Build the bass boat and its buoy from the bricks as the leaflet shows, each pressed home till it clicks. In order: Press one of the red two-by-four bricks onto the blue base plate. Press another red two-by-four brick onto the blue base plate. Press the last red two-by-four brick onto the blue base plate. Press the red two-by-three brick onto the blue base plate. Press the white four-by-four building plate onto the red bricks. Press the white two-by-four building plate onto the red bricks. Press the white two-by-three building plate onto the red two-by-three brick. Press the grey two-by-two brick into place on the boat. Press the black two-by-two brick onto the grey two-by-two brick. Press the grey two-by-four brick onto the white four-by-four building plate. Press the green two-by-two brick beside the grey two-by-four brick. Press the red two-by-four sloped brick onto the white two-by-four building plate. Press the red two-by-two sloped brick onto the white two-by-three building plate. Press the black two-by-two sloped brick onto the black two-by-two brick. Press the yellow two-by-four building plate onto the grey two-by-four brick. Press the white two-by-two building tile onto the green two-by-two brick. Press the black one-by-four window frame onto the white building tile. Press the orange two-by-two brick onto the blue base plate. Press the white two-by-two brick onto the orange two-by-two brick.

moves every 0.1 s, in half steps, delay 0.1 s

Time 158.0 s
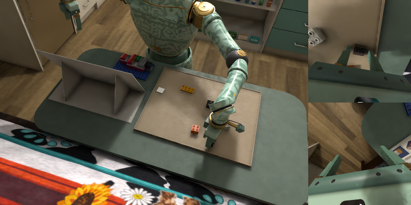C550 R406694545500600500564500423110e386660611 L567733396500600500444500417048e594680463

hold
L501498501500500500460
L501498501500500500460
L501500501500500500467
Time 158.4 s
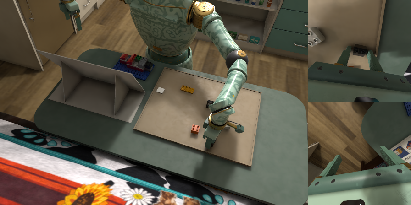C550 R406694545500600500564500423110e386660611 L567733396500600500443500418030e594680463

hold
L500498500
hold
hold
hold
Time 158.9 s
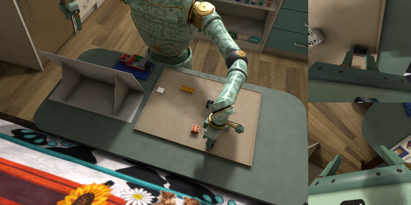C550 R406694545500600500564500423110e386660611 L567733396500600500443500418031e594680463

L499476507500512500500
L495454514500526500500
L488448524500534500500
L482454533501536499500
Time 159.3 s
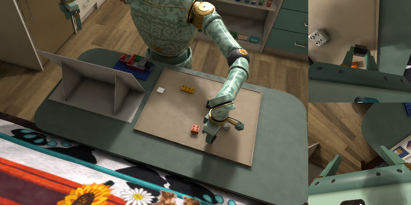C550 R406694545500600500564500423110e386660611 L566726398500600500431499428031e597678464

L477464541503536500500
L473474549503538500500
L471482553501538501500
L470486554501538501500
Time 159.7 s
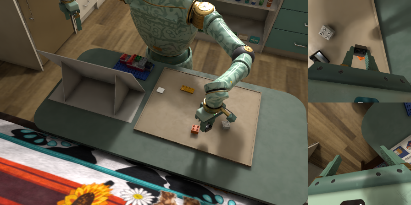C550 R406694545500600500564500423110e386660611 L560719408500600499414500450031e602676466

L468492556503538500500e519492510
L470496554503538500500
L470496554503538500500
L468496556501538501500
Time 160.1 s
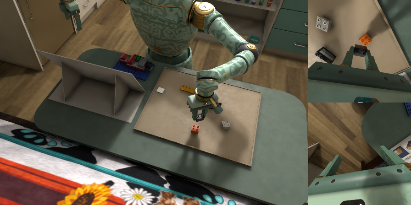C550 R406694545500600500564500423110e386660611 L553718419500600500403500476031e605675468

L468496556501538501500
L468498556501538499500
L470498554501538499500
L470496554501538501500
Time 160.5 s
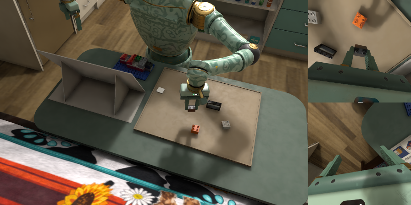C550 R406694545500600500564500423110e386660611 L546717431501600500400501505031e606676468

L470496554501538501500
L468496556503538500500
L470496554503538500500
L470496554500538500500
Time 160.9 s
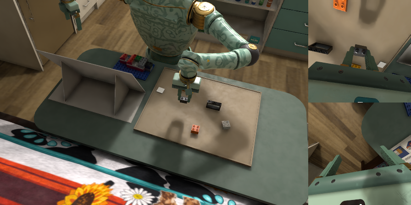C550 R406694545500600500564500423110e386660611 L539716442500600500406500533031e605676468

L470496554500538500500
L470496554501538501500
L468496553501538501500
L470496554501538499500
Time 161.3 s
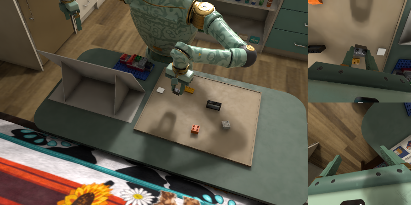C550 R406694545500600500564500423110e386660611 L532716454500600500419500559031e602677466

L470496554501538499500
L471496553501538501500
L470494551501536501500
L470496554500536500500
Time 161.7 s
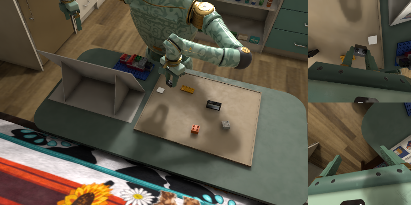C550 R406694545500600500564500423110e386660611 L525715465500600500439500579031e596677463

L470496554500538500500
L470496551500538500500
L470496551500538500500
L470496554503538500500
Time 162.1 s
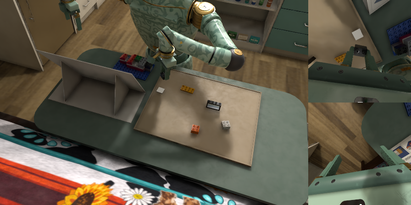C550 R406694545500600500564500423110e386660611 L518714476500600499464501593031e586677460

L470494554503538500500
L470496551500538500500
L471496553500538500500
L470496554501536501500
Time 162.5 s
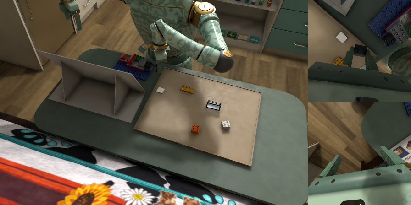C550 R406694545500600500564500423110e386660611 L512714488501600500492500600031e574677458

L468498553501536501500
L470500551500538500500
L471504553500538500500
L471510550500536500500
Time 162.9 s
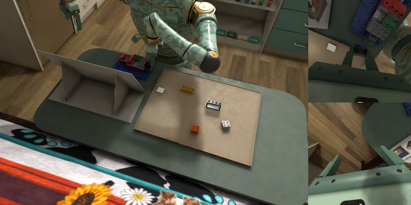C550 R406694545500600500564500423110e386660611 L505714499501600500520500598031e560677458

L477518541501532501500
L484522531501528501500
L492516517500516500500
hold
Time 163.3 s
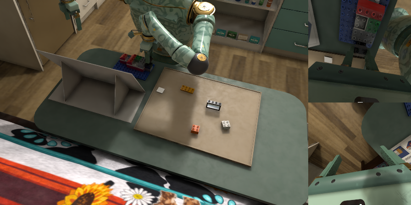C550 R406694545500600500564500423110e386660611 L501718506501600500539500592031e552682459

L500500503
L501498501501500501500
hold
hold
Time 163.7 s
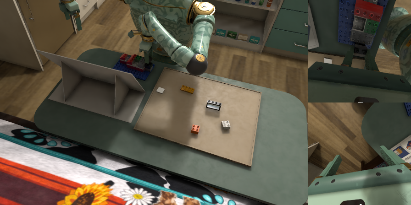C550 R406694545500600500564500423110e386660611 L501718506500600500539500592031e552683459

L501506499501500501500
L503512497503500503500
L503516497e510530504
L500516500
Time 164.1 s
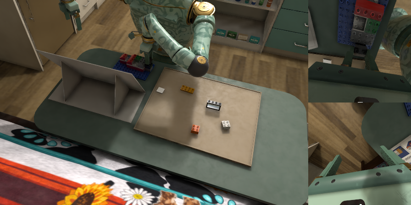C550 R406694545500600500564500423110e386660611 L501720506499600502539499592031e554687460

L499512504
hold
L500504500
L500504500
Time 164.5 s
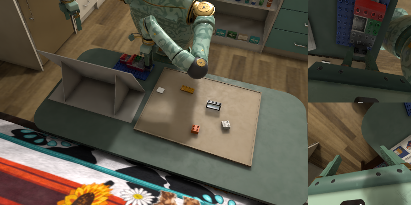C550 R406694545500600500564500423110e386660611 L501722506499600502539499592031e554689460

hold
L501502501
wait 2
L501506501
L501510501
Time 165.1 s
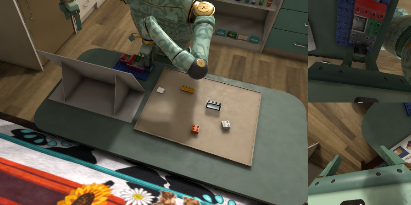C550 R406694545500600500564500423110e386660611 L501723506499600501539499592031e554689460

L501514501500502500500
L501514501
hold
hold
L501506501
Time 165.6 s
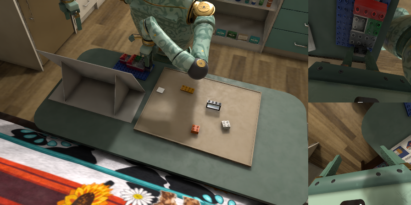C550 R406694546500600500564500423110e386660611 L501723506499600501540500592031e554690461

L501500501
L501498501
hold
hold
hold
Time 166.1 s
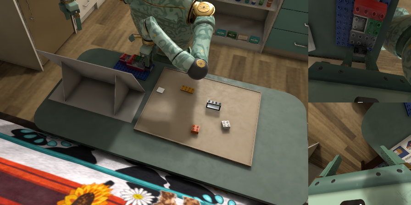C550 R406694545500600500564500423110e386660611 L501723506499600501540499592031e554690460

L500498500500500500511
hold
hold
hold
L501486499500498500500
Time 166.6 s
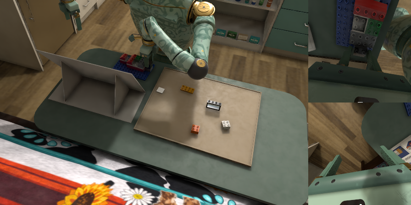C550 R406694545500600500564500423110e386660611 L501723506499600501540499592042e554689460

L503460497
L511450488500490500538
L521460476500474500500
L528474466500464500500
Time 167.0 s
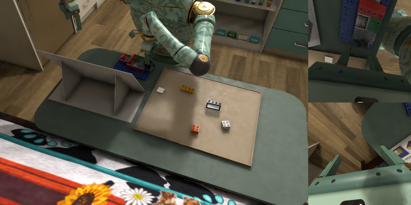C550 R406694546500600500564500423110e386660611 L503715503498600501531500595078e557680458

L533486463500462500500
L535494461499462499500
L536500463499462499500
L536504463500462500500e561504503
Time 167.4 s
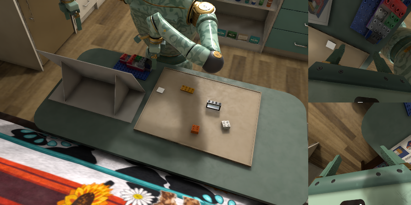C550 R406694545500600500564500423110e386660611 L510713494499600500503500600080e570677458

L539506463500462500500
L542508465500464497500
L542508468500464497500
L540508470500462500500
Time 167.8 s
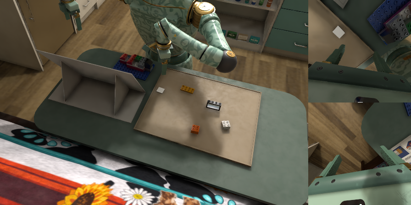C550 R406694545500600500564500423110e386660611 L519715487499600500474499597080e584677459

L542508468500462500500
L545508471499462499500
L545508474499462499500
L545508474500462500500
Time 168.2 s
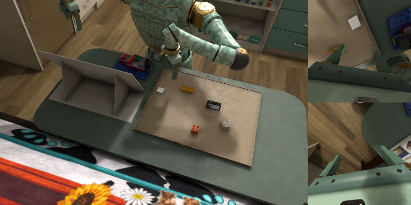C550 R406694545500600500564500423110e386660611 L528717480499600500448500585080e598677464

L546508475500462500500
L546510475499462499500
L546510478499462499500
L546512481501462499500
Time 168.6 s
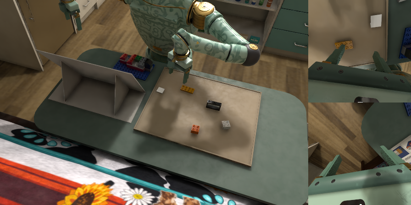C550 R406694545500600500564500423110e386660611 L538719474500600500425500567080e610677470

L548514482501464499500
L544518484500466500500
L538522487500468500500
L527520492500478500500
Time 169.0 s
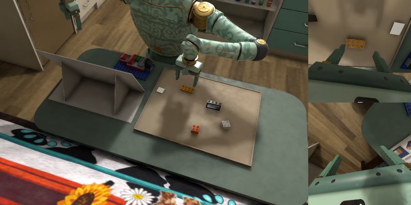C550 R406694545500600500564500423110e386660611 L548723471500600501411499545080e619676478

L511510497499490499500
hold
hold
L501498501
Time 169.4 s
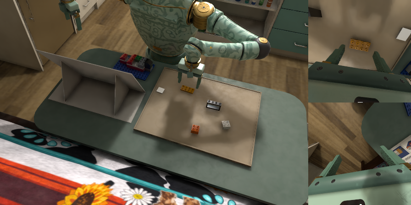C550 R406694545500600500564500423110e386660611 L549725470500600500409500541080e621676479

L500504500
L500516497
L499526496
L497528494
L497526497
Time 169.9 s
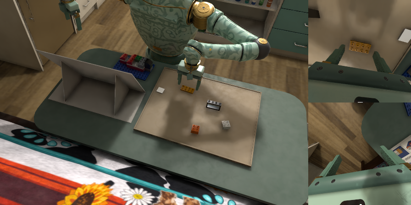C550 R406694545500600500564500423110e386660611 L549729469501600500409500541080e620678479

L500518500
L501510501
L501504501501498501500
hold
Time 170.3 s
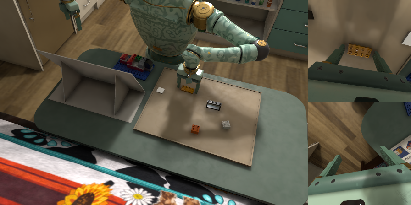C550 R406694545500600500564500423110e386660611 L549733469501600500409500541080e620679479

hold
hold
L500498500497500500460
L500498500497500500460
